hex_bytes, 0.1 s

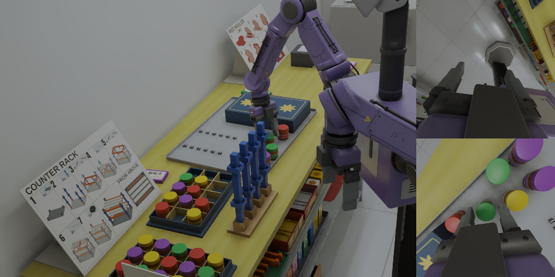R 121 983 1712, 13 97 -22, -88 0 -48, 55. L 210 688 935, 0 100 0, -21 0 98, 94. Base. Camera 1035, -5 49 87, 99 11 0

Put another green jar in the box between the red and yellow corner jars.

8047FC802800800800D31800800800800800800000800800800
